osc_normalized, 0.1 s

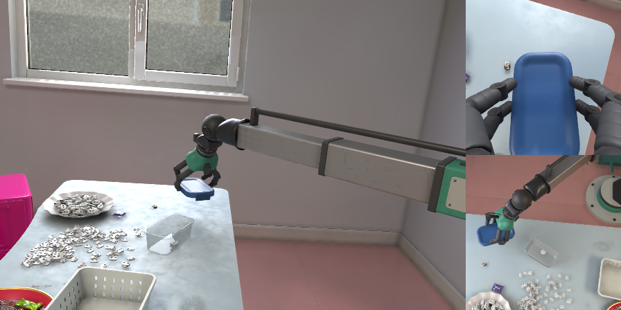R 772 759 109, 50 23 -83, 41 -91 0, 68, tips 18 -42 144, 18 42 144, -18 50 144, -18 -50 144. Camera -535 697 553, 97 -4 -26, -2 -100 8

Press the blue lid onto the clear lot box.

[-0.057, 0.014, -0.001, -0.003, -0.007, 0.161, -0.09, 0.000, 0.000, 0.000, 0.000, 0.000, 0.000, 0.000, -0.006, 0.000, 0.000, 0.006, -0.006]
